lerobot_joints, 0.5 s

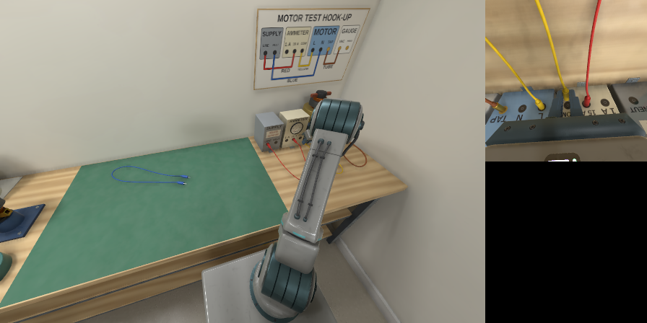R joints 40 40 -7 82 39 42 -70, 592 -416 63, 50 -1 -87, 1 100 0, 11. Torso joints 413. Base. Camera 2 126 609, 69 -21 -70, -29 -96 0
{"j1.pos": 40.1, "j2.pos": 40.3, "j3.pos": -7.0, "j4.pos": 81.9, "j5.pos": 39.0, "j6.pos": 42.0, "j7.pos": -70.1, "grip.pos": 10, "t1.pos": 413.2, "forward.pos": 0.0, "left.pos": 0.0, "turn_left.pos": 0.0}

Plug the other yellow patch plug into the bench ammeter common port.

{"j1.pos": 39.3, "j2.pos": 41.3, "j3.pos": -7.4, "j4.pos": 79.9, "j5.pos": 38.5, "j6.pos": 42.6, "j7.pos": -68.6, "grip.pos": 0, "t1.pos": 413.2, "forward.pos": -0.1, "left.pos": 0.0, "turn_left.pos": 0.0}
